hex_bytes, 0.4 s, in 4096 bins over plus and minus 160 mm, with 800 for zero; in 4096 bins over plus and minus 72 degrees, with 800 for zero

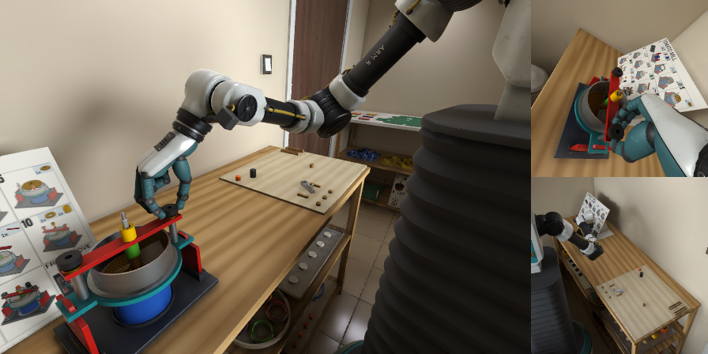R -174 248 404, 0 100 0, -82 1 -57, 20, tips 12 29 124, 24 64 125, 6 64 125, -10 41 57, -22 41 52. Base. Camera 425, 1 41 91, 100 -2 0

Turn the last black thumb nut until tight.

7FE7FE801800801B04F398298627C88007D97F08057D17EB7F58217ED800800800800800800
